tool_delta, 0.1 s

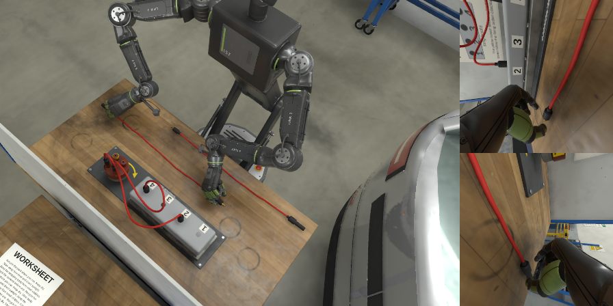R -346 1331 952, -55 71 44, -62 1 -79, 23, tips 15 20 125, 15 73 126, 6 44 74, -10 40 66, -21 39 60. L 123 1333 564, 54 70 -46, 64 0 76, 20, tips 15 -22 125, 15 -71 125, 6 -43 74, -10 -40 66, -21 -39 59. Base. Camera 1369, 11 86 50, 99 -12 0

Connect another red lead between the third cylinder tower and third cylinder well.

R512499513502500502501t500500500i500500500m500500500r500500500l500500500 L511500512500500499500t500500500i500500500m500500500r500500499l500500500 B500500500
